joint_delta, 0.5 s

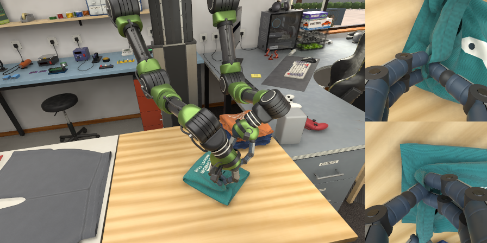R joints -19 42 54 27 -70 145, 679 47 80, -15 3 -99, -59 -81 7, 0, tips 0 -6 146, 12 7 147, -12 2 146. L joints 3 18 89 52 -109 67, 602 129 80, 28 -26 -92, -49 -87 9, 0, tips 0 10 146, 12 -6 147, -12 -8 147. Torso joints 621. Base. Camera 1134 -121 632, -83 9 -55, 15 99 -7

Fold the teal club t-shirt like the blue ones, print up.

R500505459513541478500t500517492i500486493m500489494 L504508460490510479500t500482492i500514493m500514493 B500500500
